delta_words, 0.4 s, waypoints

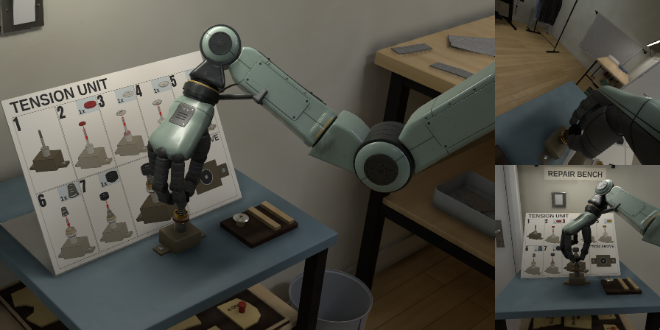R -57 743 1198, 0 100 0, -54 0 -84, 18, tips 19 36 148, 31 72 150, 8 73 150, -14 50 71. Base. Camera 850, 4 49 87, 100 -8 0

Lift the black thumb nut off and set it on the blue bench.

R up 20 ccw 5 close 15t502513497i499493498m499493497r500502496
